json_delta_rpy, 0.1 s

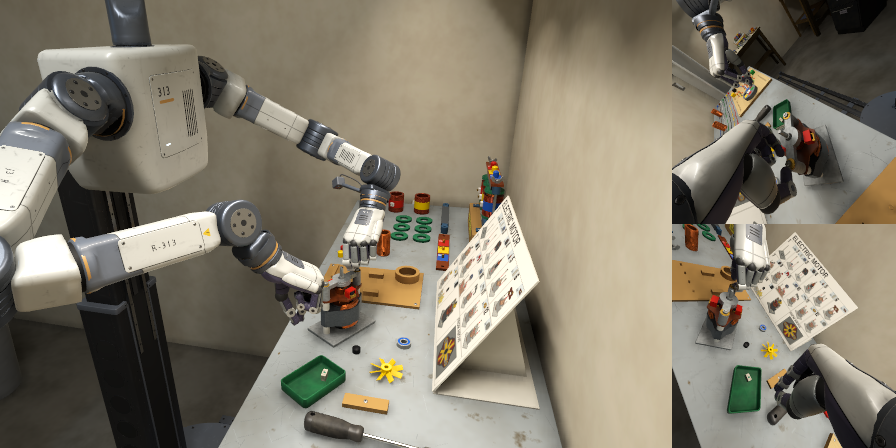R 441 -202 178, -2 -1 -100, 86 50 -2, 0, tips 13 38 123, 19 48 125, 7 44 69, -10 41 61, -22 40 56. L 493 63 141, 5 -1 -100, 25 97 1, 7, tips 18 -31 106, 18 -63 107, 6 -44 74, -10 -40 66, -21 -39 59. Base. Camera 668 -846 644, -22 89 -39, 97 24 -1

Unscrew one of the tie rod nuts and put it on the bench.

{"left": {"position": {"x": 0.1, "y": 0.1, "z": -2.0}}}
